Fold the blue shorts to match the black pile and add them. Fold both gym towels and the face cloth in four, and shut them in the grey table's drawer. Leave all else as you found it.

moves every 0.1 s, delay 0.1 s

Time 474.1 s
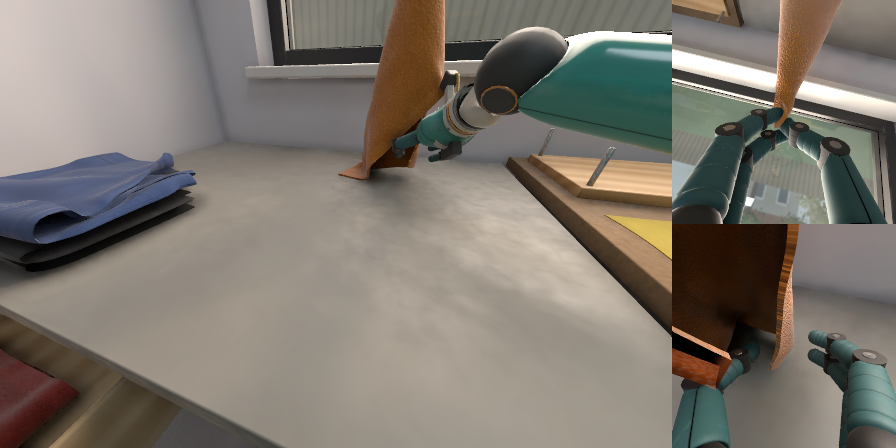C532 R537528364493553584600500508053t500465645i512535647m488535647e591505260 L528429370535568564407520530000t500503644i512492648m488502644e447425306 E514532

Rt500505500i500495500m500495500
Rt500505500i500495500m500494500
Rt500505500i500495500m500494500
Rt500505500i500495500m500494500
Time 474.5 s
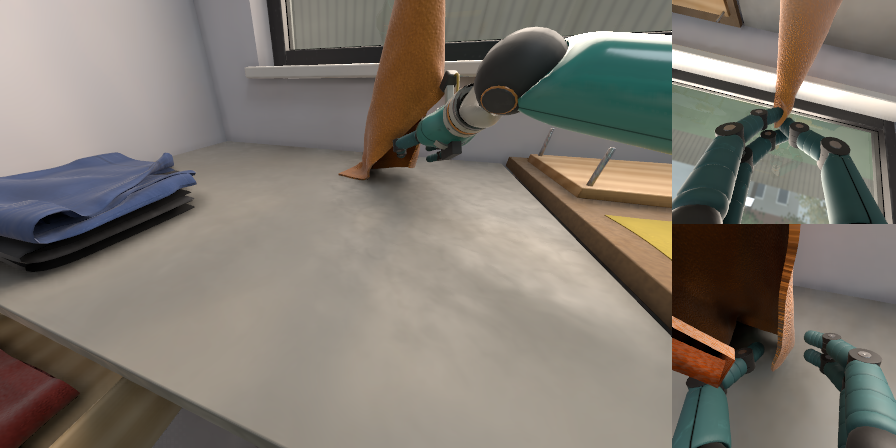C532 R537528364493553584600500508042t500470646i512529647m488529647e591505260 L528429370535568564407520530000t500503644i512492648m488502644e447425306 E514532

Rt500505500i500495500m500494500
Rt500505500i500495500m500494500
Rt500505500i500495500m500494500
Rt500505500i500495500m500494500
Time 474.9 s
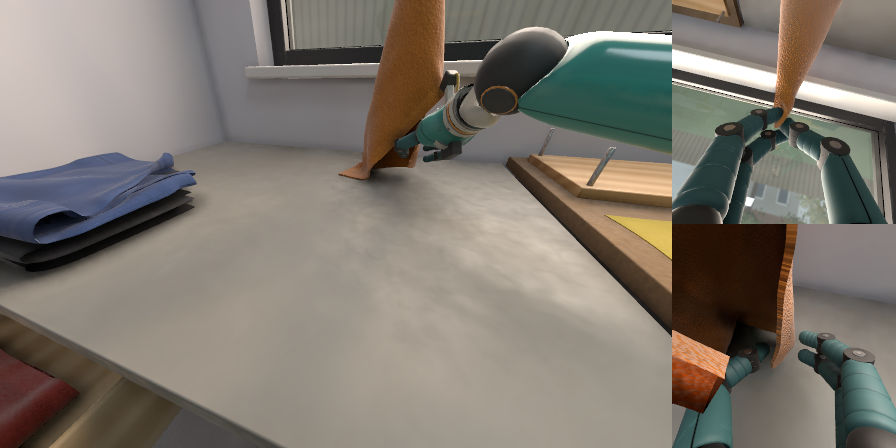C532 R537528364493553584600500508030t500476646i512524647m488522647e591505260 L528429370535568564407520530000t500503644i512492648m488502644e447425306 E514532

Rt500505500i500495500m500494500
Rt500505500i500495500m500494500
Rt500505500i500495500m500494500
Rt500505500i500495500m500494500
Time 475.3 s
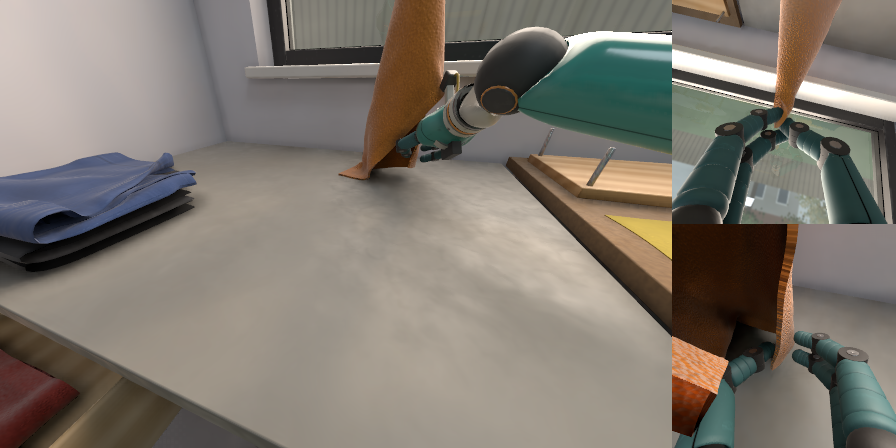C532 R537528364493553584600500508018t500482646i512518647m488516647e591505260 L528429370535568564407520530000t500503644i512492648m488502644e447425306 E514532

Rt500505500i500495500m500494500
Rt500505500i500495500m500494500
Rt500505500i500495500m500494500
Rt500505500i500495500m500494500
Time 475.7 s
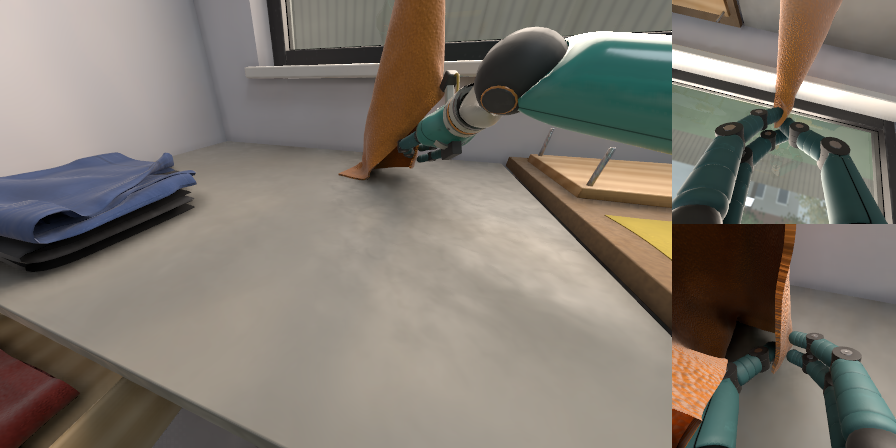C532 R537528364494553584600500508006t500488646i512513647m488509647e591505260 L528429370535568564407520530000t500503644i512492648m488502644e447425306 E514532

Rt500505500i500495500m500494500
Rt500506500i500494500m500493499
Rt500507499i500494499
Rt500502499i500493499m500495498
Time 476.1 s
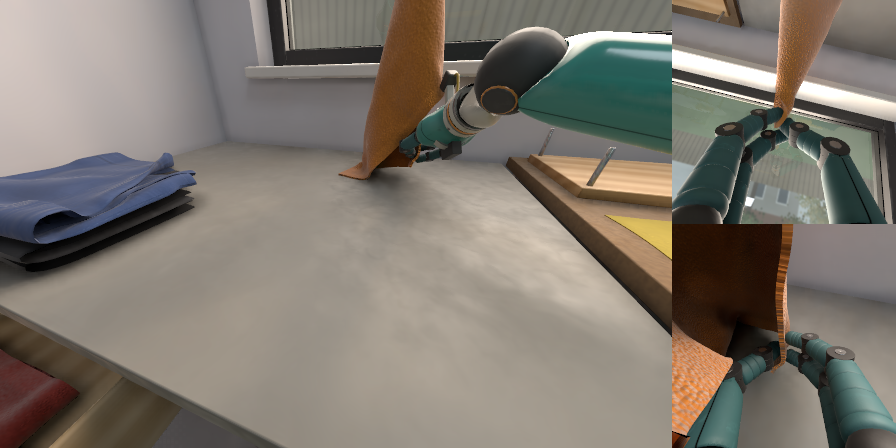C532 R537528364494553584600500508000t500490647i512509647m488506649e591505260 L528429370535568564407520530000t500503644i512492648m488502644e447425306 E514532

Ri500492499
Rt500516492i500488494m500484493
Rt500528484i500480488m500476487
Rt500536477i500475484m500471483
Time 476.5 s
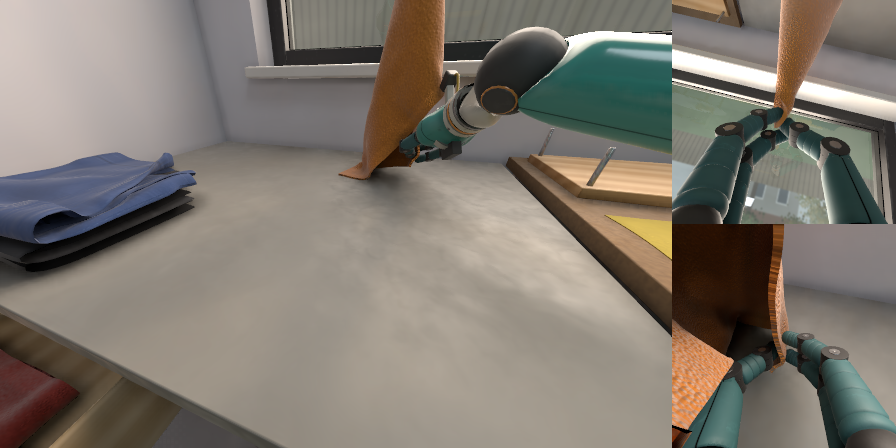C532 R537528364494553584600500508000t500490647i512505648m488505648e591505260 L528429370535568564407520530000t500503644i512492648m488502644e447425306 E514532

hold
hold
hold
hold
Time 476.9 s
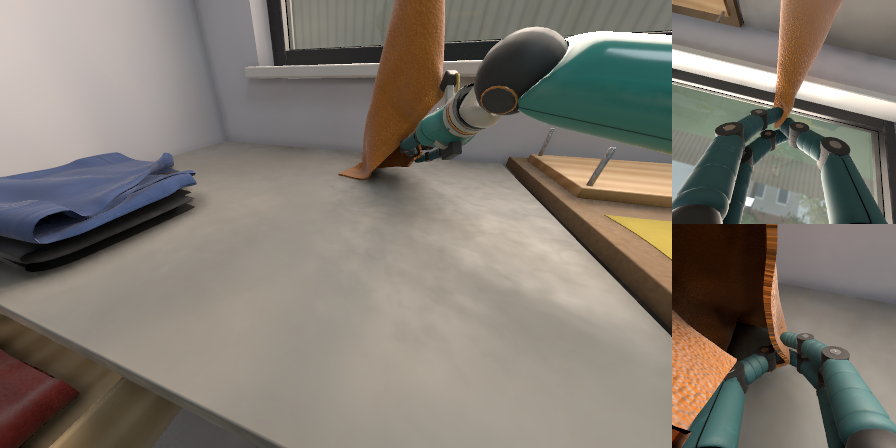C532 R537528364493553584600500508000t500493646i512504646m488505648e591505260 L528429370535568564407520530000t500503644i512492648m488502644e447425306 E514532

hold
hold
hold
hold
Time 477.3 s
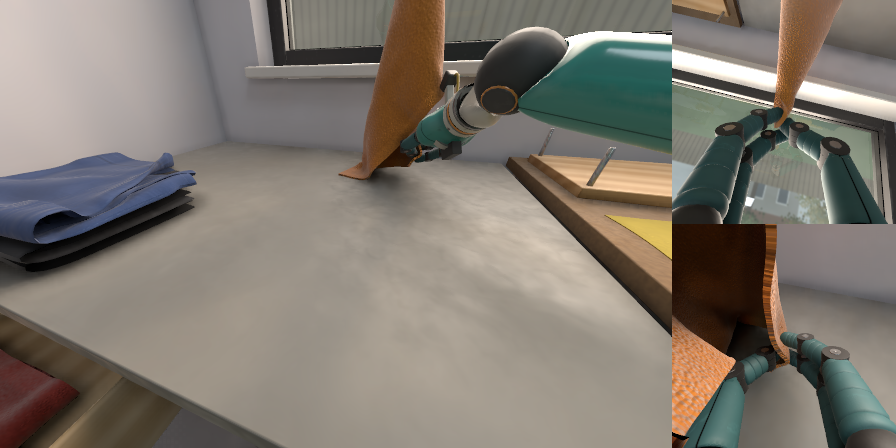C532 R537528364493553584600500508000t500493646i512504646m488505648e591505260 L528429370535568564407520530000t500503644i512492648m488502644e447425306 E514532

hold
hold
hold
hold
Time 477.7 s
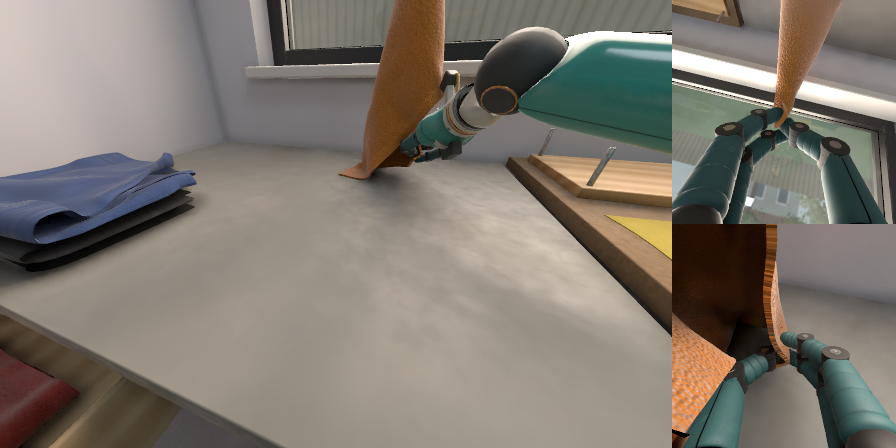C532 R537528364493553584600500508000t500493646i512504646m488505648e591505260 L528429370535568564407520530000t500503644i512492648m488502644e447425306 E514532

hold
hold
hold
hold
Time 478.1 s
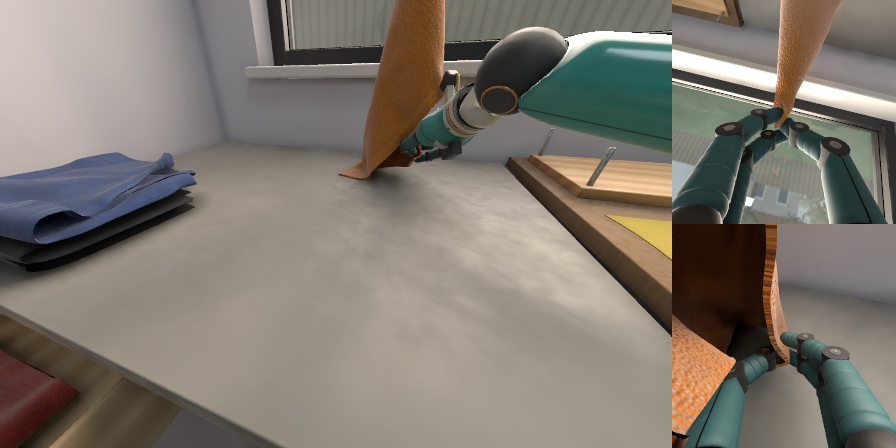C532 R537528364493553584600500508000t500493646i512504646m488505648e591505260 L528429370535568564407520530000t500503644i512492648m488502644e447425306 E514532

hold
hold
hold
hold
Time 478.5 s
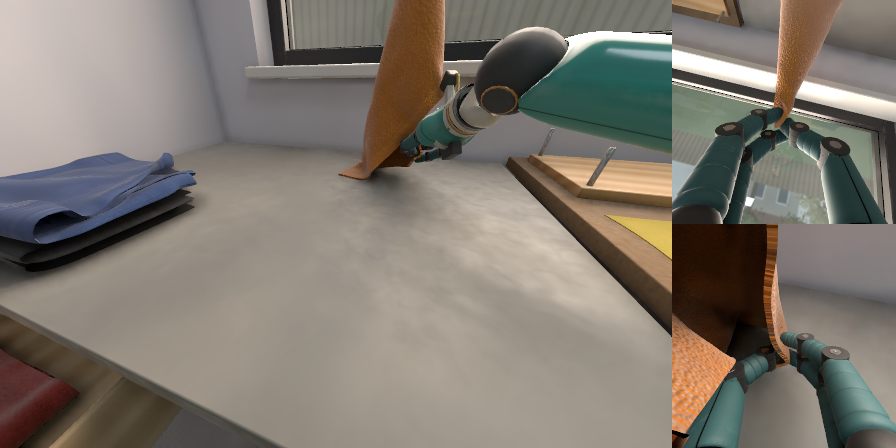C532 R537528364493553584600500508000t500493646i512504646m488505648e591505260 L528429370535568564407520530000t500503644i512492648m488502644e447425306 E514532

R502498498499498500500 L498502500500501501500
R503495496499496500500 L495504499500502503500
R506492495498494500500 L492507499500504504500
R507490493497492500500 L490509498500506505500
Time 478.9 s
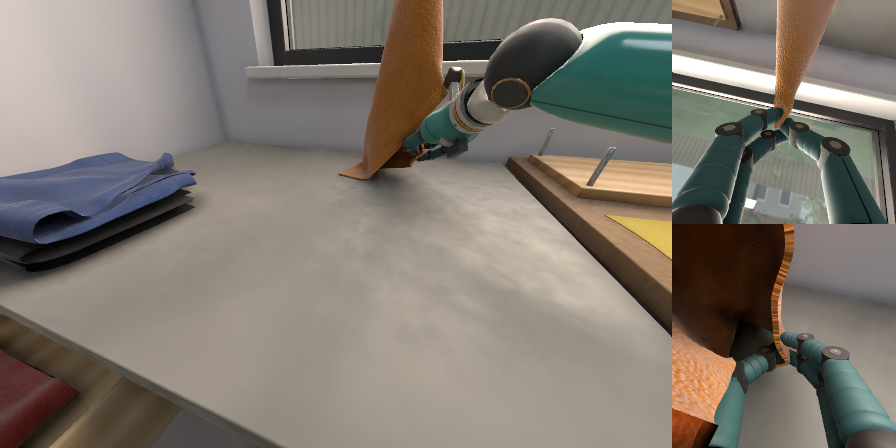C532 R538527363490554583599500512000t500493646i512504646m488505648e593504260 L527431369534569563407517532000t500503644i512492648m488502644e446425306 E514532

R510487491495489500500 L488512498500507507500
R511485489495487499500 L486513498499508508500
R511485489495487499500t500531479m500472483e523473495 L485514497499509508500
R510485489494487499500 L483514498499510508500
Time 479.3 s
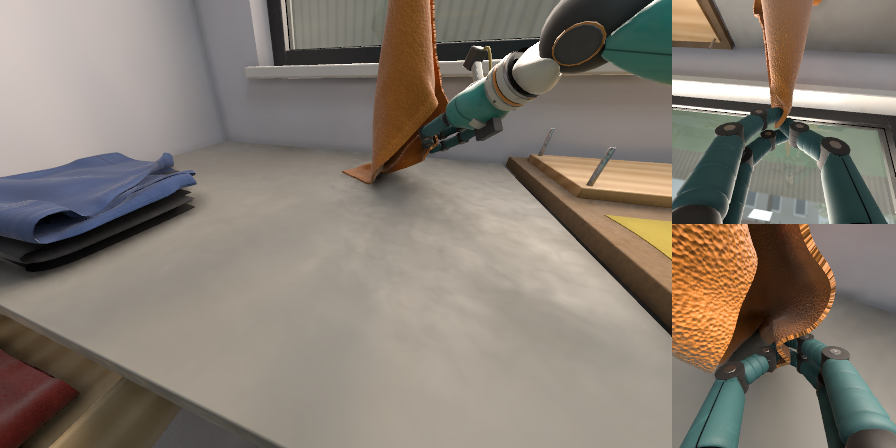C532 R542521359478560577596500528000t500494646i512504646m488504648e602496258 L521436369534573559409508542000t500503644i512492648m488502644e441427307 E514532

R509484489494487498500 L482514498499511508500
R509484490494488497500 L482514498499511507500
R509485490495488496500 L482514498498511506500
R508485491495488496500 L482514497498512505500
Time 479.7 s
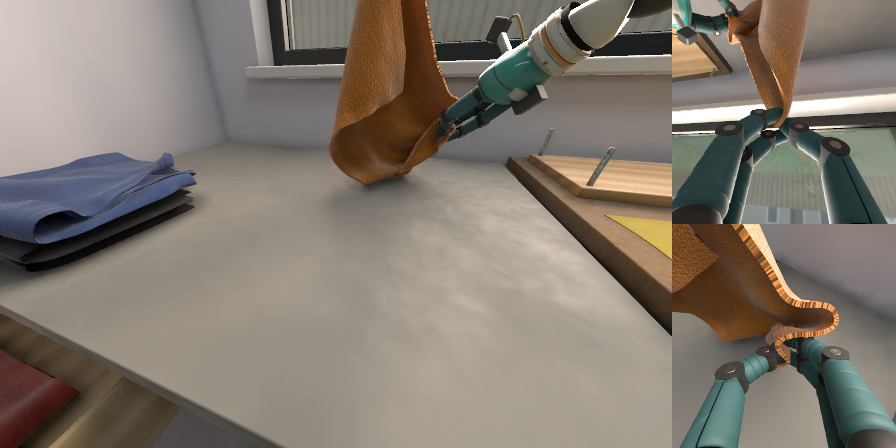C532 R545515354467567567589500545000t500494645i512504646m488504648e609485256 L514442368535577553417499556000t500502644i512492648m488502644e433430309 E514532

R508486492495488496500 L482514498498512505500
R508487492495488496500 L482513498498512505500
R507487492495487495500 L482513498498512506500
R507487493495487495500 L483513498498512506500
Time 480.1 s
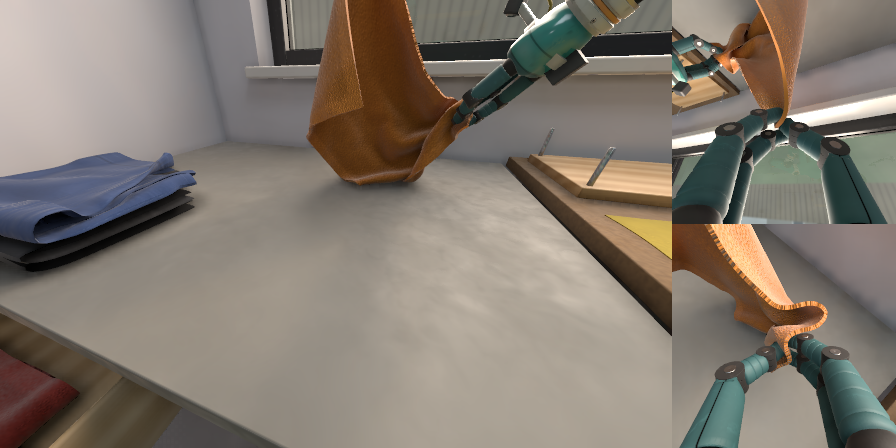C532 R549509350460573555580498560000t500494645i512504646m488504648e612478255 L506448366538581544428495570000t500502644i512492648m488502644e425434309 E514532

R506487493495488496500 L482512499498512505500
R506487493496488496500 L482513499499512505500
R506487493496487495500 L481513498499512505500
R506486493496488495500 L482513498498512506500
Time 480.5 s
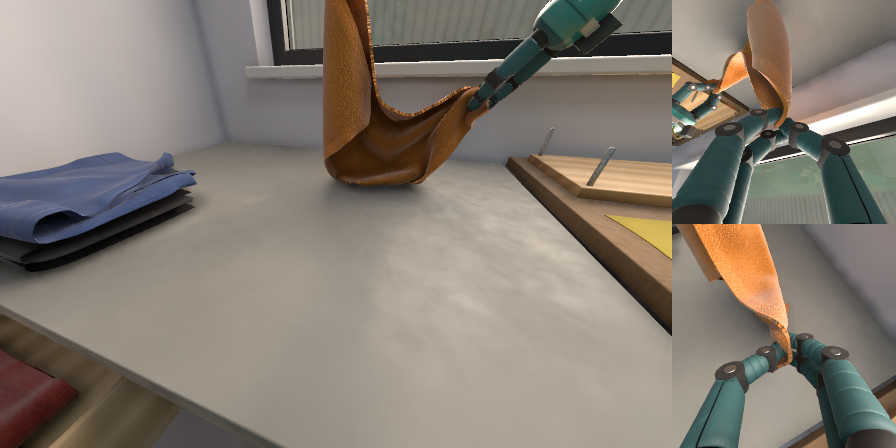C532 R551503347456579542567497574000t500495645i512504646m488504648e611473257 L498454366538585536443491581000t500502644i512492648m488502644e420437309 E514532

R505487493495489496500 L482512498499513506500
R504487493495489496500 L482512498499513505500
R503486492496490496500 L481512498499513505500
R503485492496491496500 L482511498499513505500
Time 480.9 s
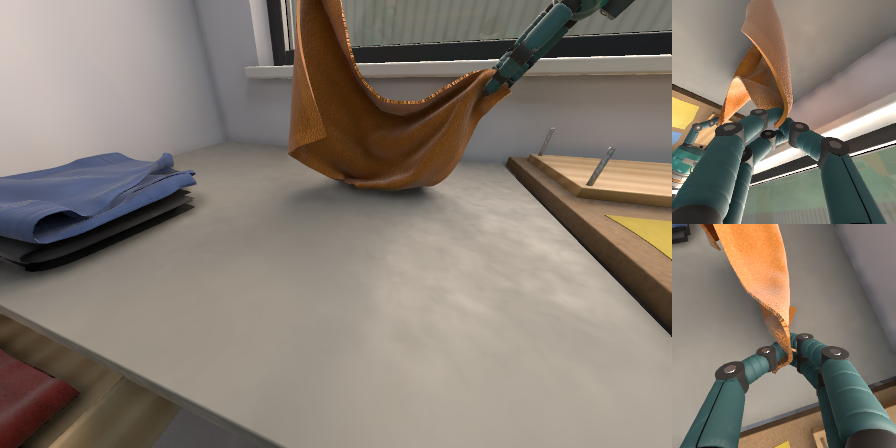C532 R553498344455584529553499585000t500495645i512504646m488504648e609468260 L490459365537589528460489591000t500502644i512492648m488502644e414440308 E514532

R503484492496492496500e496484505 L482511497499513505500
R502485492497493496500 L483510498499513504500
R502484492497494496500 L483510498499513504500
R501484492497495495500 L483509498499513503500
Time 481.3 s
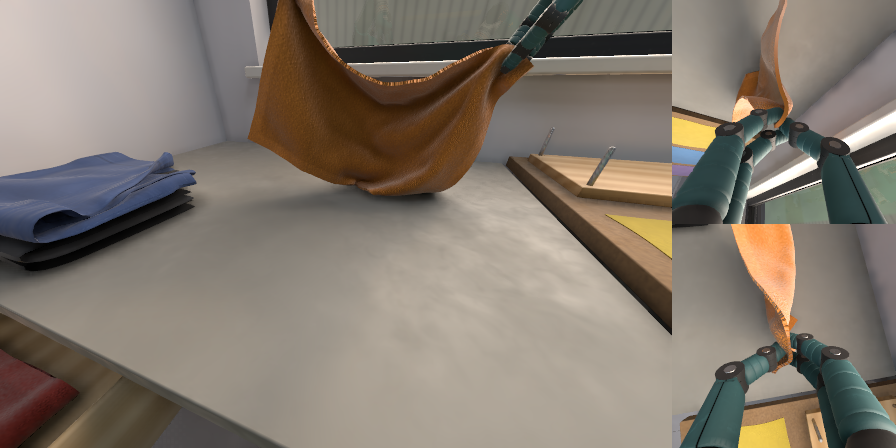C532 R555491340457588520543500590000t500495645i512504646m488504648e608462262 L483464364536591519479488597000t500502644i512492648m488502644e411442308 E514532

R500484492498495494500 L483509497499514503500
R500485492499496494500 L484509497499514502500
R500484492499496494500 L485508498499514502500
R500484492499496494500 L485507498498514502500
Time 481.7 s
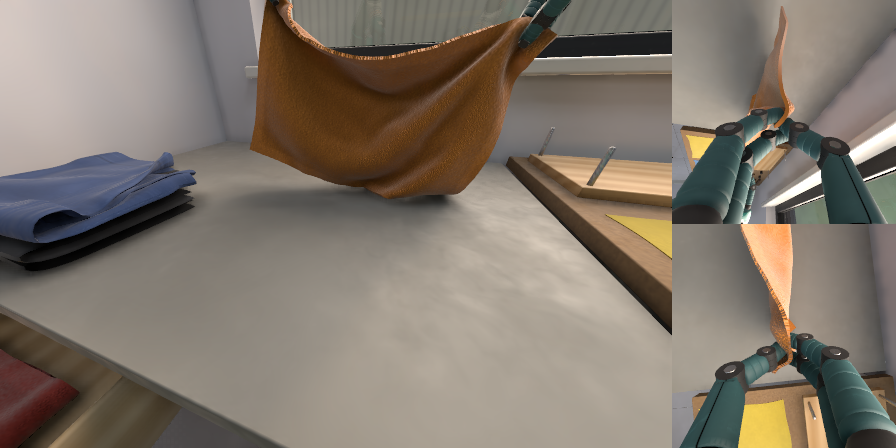C532 R555484336464592516537499593000t500495645i512504646m488504648e606457263 L476468362536593511500488599000t500502644i512492648m488503644e407444307 E514532

R499484492499497493500 L486507497498514501500
R499485492499498493500 L486507497499513501500
R499486493500499494500 L488505498499512501500
R499489494500499495500 L490504499499510501500
